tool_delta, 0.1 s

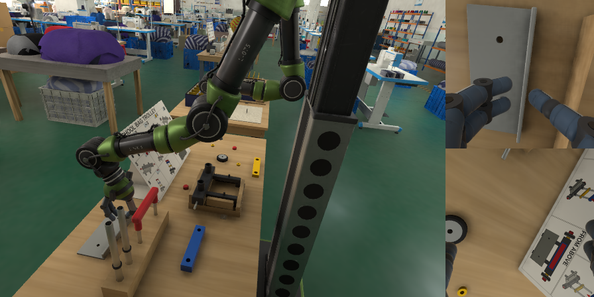R -34 523 1062, -25 95 -20, -86 -32 -41, 126, tips 0 -75 146, 12 74 147, -12 74 147. L -292 614 613, -12 99 2, 98 12 -18, 17, tips 0 18 146, 12 -16 146, -12 -16 146. Base. Camera 685, 3 49 87, 100 -7 0

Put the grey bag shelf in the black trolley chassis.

R500500500i500500500m500500500 L500505522500500501501t500500500i500500500m500500500 B500500500
